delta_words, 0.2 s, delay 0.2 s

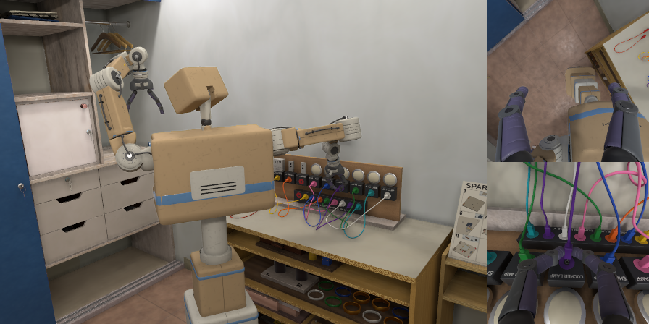R 437 583 1787, 22 93 28, -79 0 61, 7, tips 0 -12 146, 0 12 146. L -430 153 1635, -4 99 15, 95 -1 30, 126, tips 0 75 146, 0 -74 147. Base. Camera 741, -1 23 97, 100 5 0

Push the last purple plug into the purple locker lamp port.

R right 7 away 8 tipaway 0 close 7t500511495i500482492 L right 0 B500500500
